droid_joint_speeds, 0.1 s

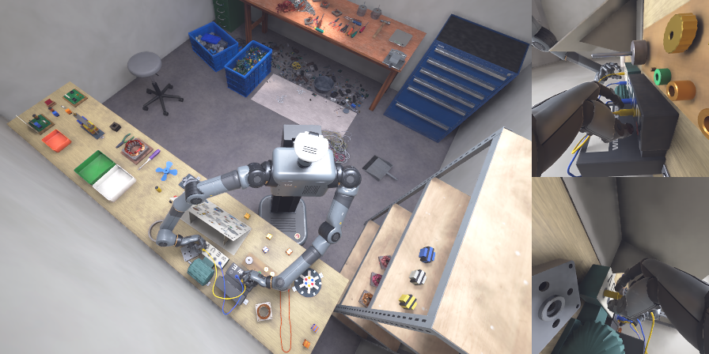R joints 42 84 -119 54 11 93 -46, 365 -519 78, 58 54 -60, -68 74 1, 6, tips 24 32 124, 25 68 125, 6 40 64, -13 38 60. L joints 53 -2 -54 45 123 -44 -148, 540 -273 72, 45 -73 -52, 72 64 -27, 14, tips 24 -32 124, 27 -84 124, 6 -40 65, -13 -37 59. Torso joints 731. Base. Camera 590 -193 1517, -43 2 -90, -1 100 2

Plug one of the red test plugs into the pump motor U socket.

[0.01, 0.12, 0.00, 0.06, -0.05, 0.05, -0.02, 0.94, 0.000, 0.000, 0.000, 0.000, 0.000, 0.000, 0.000, 0.000, 0.000, 0.000, 0.000, 0.000, -0.10, 0.32, -0.20, 0.60, -0.02, 0.19, 0.30, 0.86, 0.000, 0.000, 0.000, 0.000, 0.000, 0.000, 0.000, 0.000, 0.000, 0.000, 0.000, 0.000, 0.001, 0.000, 0.000, 0.00]
